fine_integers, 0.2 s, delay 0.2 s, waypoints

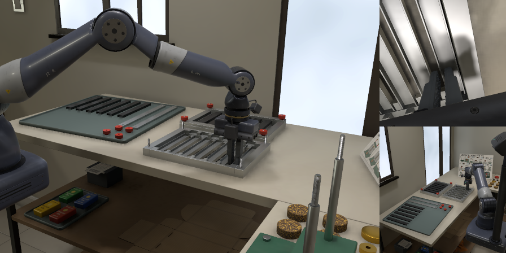R 442 -510 17, 0 0 -100, 1 -100 0, 10. Base. Camera -505 -889 445, 83 46 -31, 49 -87 1
44239,-50981,1719,-31392,-126,72,957,0,0,0

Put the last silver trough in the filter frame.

44256,-50948,1703,-31373,-119,46,802,-5,-35,1
